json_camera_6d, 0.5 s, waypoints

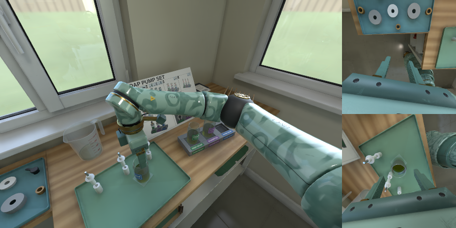R -108 133 470, 1 80 60, 48 53 -70, 78. L -495 239 223, -1 80 61, 92 -24 33, 46. Base. Head -24 37. Camera 551, 0 -80 -60
{"right": {"position": [-0.108, 0.133, 0.470], "rotation": [0.878, -0.294, 0.378, 0.479, 0.526, -0.703], "gripper": 0.078}, "left": {"position": [-0.495, 0.239, 0.223], "rotation": [-0.403, -0.556, 0.727, 0.915, -0.239, 0.325], "gripper": 0.046}, "base": [0.000, 0.000, 0.000], "head": [-0.421, 0.648]}

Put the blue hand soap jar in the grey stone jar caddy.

{"right": {"position": [-0.109, 0.138, 0.472], "rotation": [0.879, -0.289, 0.380, 0.478, 0.528, -0.702], "gripper": 0.078}, "left": {"position": [-0.495, 0.238, 0.223], "rotation": [-0.404, -0.556, 0.726, 0.915, -0.239, 0.325], "gripper": 0.046}, "base": [0.000, 0.000, 0.000], "head": [-0.420, 0.648]}
